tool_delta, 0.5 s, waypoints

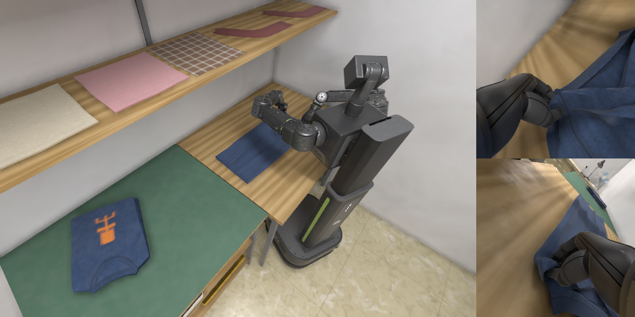R 472 970 1131, -3 100 -2, -68 -3 -73, 1, tips 13 35 103, 18 48 105, 3 48 105, -11 45 103, -24 46 92. L 325 971 1266, -2 100 -3, -68 -4 -73, 1, tips 14 -36 102, 18 -50 105, 3 -50 105, -11 -44 103, -23 -46 91. Base. Camera 1766, 2 75 66, 100 -2 0

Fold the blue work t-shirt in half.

R500515458500500500499t502517493i499489496m500495498r500499499l500499500 L500514458500500500499t501486494i499512495m501506498r500501500l500501500 B500500500
